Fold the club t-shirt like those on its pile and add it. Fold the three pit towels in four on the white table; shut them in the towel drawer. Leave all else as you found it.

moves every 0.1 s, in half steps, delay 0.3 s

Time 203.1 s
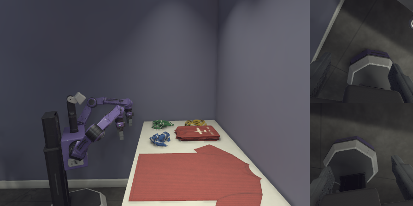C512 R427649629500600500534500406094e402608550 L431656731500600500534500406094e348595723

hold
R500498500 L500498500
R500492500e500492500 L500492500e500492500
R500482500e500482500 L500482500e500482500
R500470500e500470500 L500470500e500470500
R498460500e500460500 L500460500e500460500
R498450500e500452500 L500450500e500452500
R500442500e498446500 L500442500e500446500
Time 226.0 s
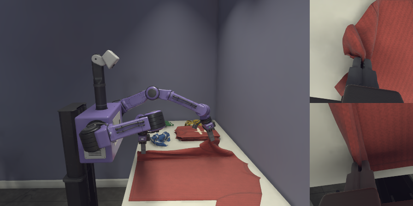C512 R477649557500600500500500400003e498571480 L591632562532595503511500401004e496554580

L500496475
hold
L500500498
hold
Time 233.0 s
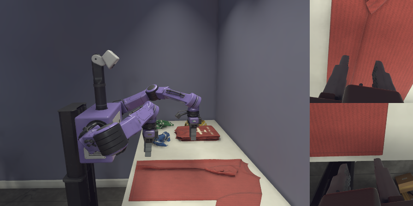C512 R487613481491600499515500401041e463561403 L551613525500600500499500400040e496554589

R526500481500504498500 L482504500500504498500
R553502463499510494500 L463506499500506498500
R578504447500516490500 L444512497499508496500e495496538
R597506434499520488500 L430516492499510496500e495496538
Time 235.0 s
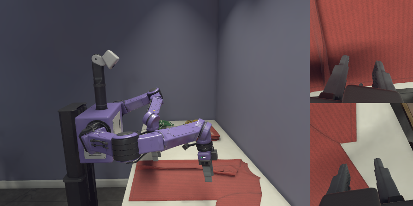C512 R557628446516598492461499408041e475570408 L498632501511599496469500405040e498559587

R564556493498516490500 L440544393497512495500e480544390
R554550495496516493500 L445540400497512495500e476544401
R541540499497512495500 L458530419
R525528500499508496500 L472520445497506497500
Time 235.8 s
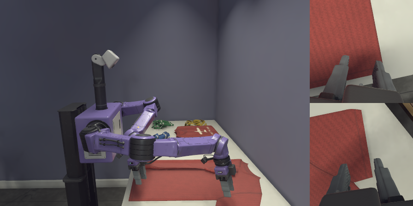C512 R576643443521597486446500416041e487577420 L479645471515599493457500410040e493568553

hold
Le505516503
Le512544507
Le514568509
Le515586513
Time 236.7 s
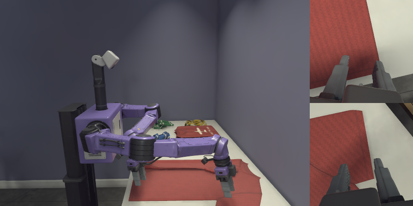C512 R577644443522597486445500416041e487578421 L479645470515599492456500410040e495578554

R512518497 L499518496
R521534493 L496532493
R529548491 L496544491
R534558488e522540532 L493554489e487532491
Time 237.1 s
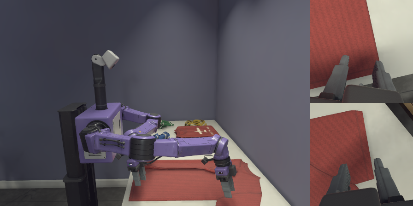C512 R577644443522597486445500416041e488577421 L479645470515599492456500410040e495594555

R536562487 L495558487e484544492
R532556488 L493552489e482548492
R525544492 L496540491
R518530496 L497528495
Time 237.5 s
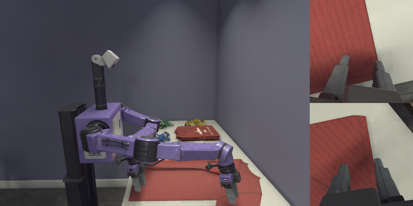C512 R582652441521597486445500416041e491581425 L478653468515599492456500410040e493599553

R508520498 L498520499
R504514499 L498514500
R500512500 L498512500
R500512500 L500510500
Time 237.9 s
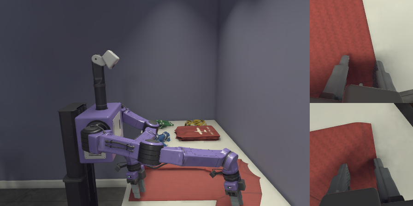C512 R586659440521597486445500416041e494587431 L478660467515599492456500410040e491606552

R500512500 L500512500
R500510500
R500506500500500500497 L500506500
R500502500
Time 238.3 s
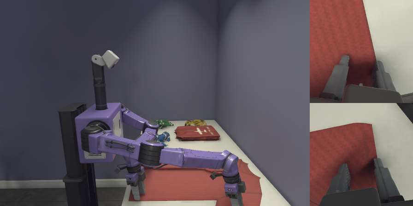C512 R586661440521597486445500416041e494588432 L477662467515599492456500410040e490607552

hold
hold
hold
hold
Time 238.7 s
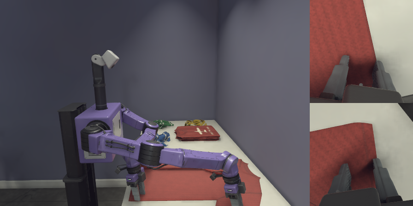C512 R586662440521597486445500416038e494589432 L477662467515599492456500410040e490607552

hold
R503502503500500500495 L503502503500500500492
R503502505500500500490 L503502505500500500490
R506502507 L504502507500500500494
R506502509500500500490 L504502509500500500490
R506502509502500500490 L507502511
R506502509502500500495 L507502511500500500492
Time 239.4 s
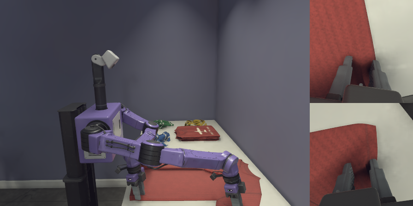C512 R586662440521597486445500416028e495589433 L478662467515599492456500410030e490607552

R506502509 L507502511
R507502511500500500495 L504502509500500500496
R506502509 L504502509e502508510
R506502509 L506502509
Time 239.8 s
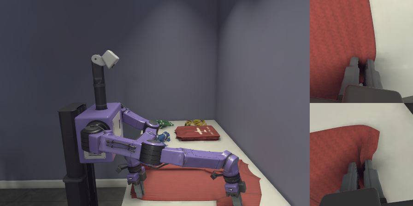C512 R587662441522597486445500416013e495589434 L478662469515598492456500410012e491607554

hold
hold
hold
R500502500500500500495 L500502502500500500495
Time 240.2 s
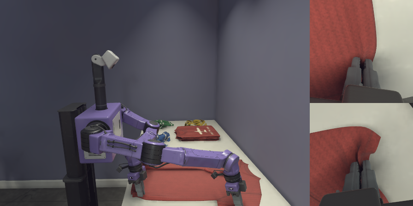C512 R588662443522597486445500416007e496590436 L479662470515598492456500410007e492607555

R500502502
hold
L502502501
hold
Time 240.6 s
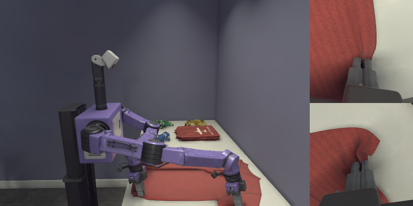C512 R588662443522597486445500416003e496590436 L479662470515598492456500410004e492607556

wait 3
R501484506500496498500 L501494504500496500500
R501462512500492498500 L499482506500492502500
R502434526500488498500 L499468513501488506500
R501416539500484498500 L496458517504484507500e510476506
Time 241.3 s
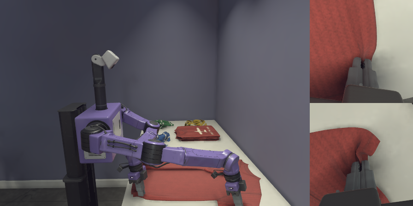C512 R588662443522597486445500416003e496590437 L479662470515598492456500410004e492607556

R500410553500480498500e499462496 L498456525504480507500e513474511
R501414564500478498500e500466502 L499458529504478507500e514474515
R501424572500474498500e502470508 L499464531502478510500
R503432580499470496500e503472512 L500468533502476510500
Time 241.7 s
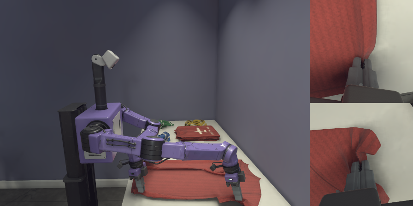C512 R589652448524596487452500412003e496585434 L479657473513599494463500407004e493605557

R500442588497466497500e504480518 L499474537502476510500
R500448595499466494500 L499476539502476510500
R501454600499464494500 L500480541502476510500
R502460604499464494500 L502484543502476510500
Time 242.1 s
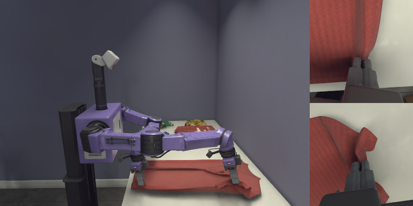C512 R589639460527596491466501406003e496579435 L479651478509600497476499403004e496601560

R503470606499464494500 L502488545500474510500e515488544
R502480604496466493500 L500492545498476511500e512500549
R502496604492472492500 L500498543489478507500
R502514602486478491500e515510564 L500506541480480503500
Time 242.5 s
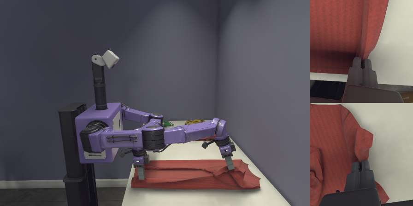C512 R589632474531595495483500401003e497576439 L479648484504600499487499401004e499597565

R501532600481482490500 L501512537475482500500
R500544597479484489500 L501518537471484501500
R500554588477484489500 L500522535471484499500
R501560582477484489500 L500524533469484499500e477562594
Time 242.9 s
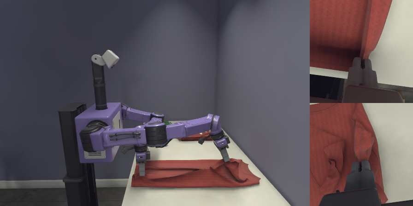C512 R589631492536593497500496400003e499575448 L479648491501600494501494400004e500598575

R502562576476482487500 L499526531467482498500
R501566572476482487500 L501526531466482496500
R501572564476482487500 L501528529466484494500
R499574556476484487500e487552573 L500528525468484493500
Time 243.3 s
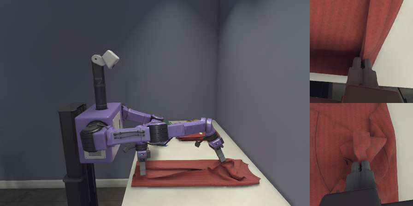C512 R590639507542590488509483402003e501579462 L480651497503597477510477403004e499606590

R500564541481486488500 L498526519472488494500
R500548527486490491500 L499520513478490495500
R501526512490494494500
hold
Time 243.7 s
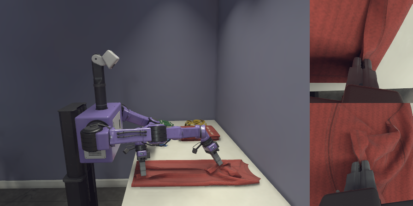C512 R590652519550584480517468407003e500586476 L480656502509590458519457412004e492616605

hold
R500502500
hold
hold
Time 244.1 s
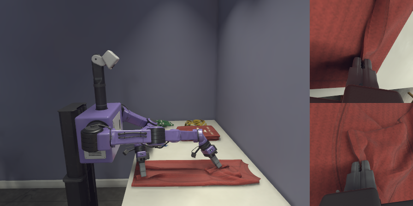C512 R590657521554581477519462410003e499590481 L480658503512587451521450416004e487620612

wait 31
R499500502 L499500502
R494498520 L497500505
R492496535500500500514 L496500509500500500513
R490494537 L497498513e491502514
